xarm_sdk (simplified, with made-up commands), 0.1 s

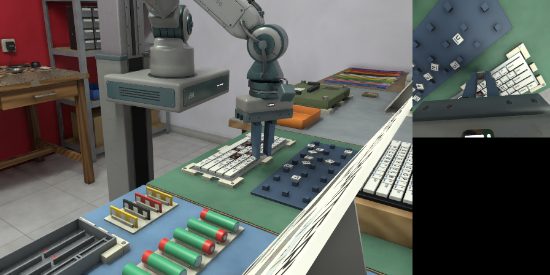R 487 -302 49, 1 0 -100, -64 -77 -1, 16. Base. Camera 712 -971 324, -45 83 -33, 88 48 1
arm.set_servo_cartesian([486.8, -301.6, 48.9, -179.6, -0.4, -39.9])
arm.set_gripper_position(126)
base.move(0.0, 0.0, 0.0)

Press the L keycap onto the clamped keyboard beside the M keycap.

arm.set_servo_cartesian([457.3, -296.6, 47.7, -179.5, 0.3, -64.9])
arm.set_gripper_position(114)
base.move(-0.1, 0.0, 0.0)
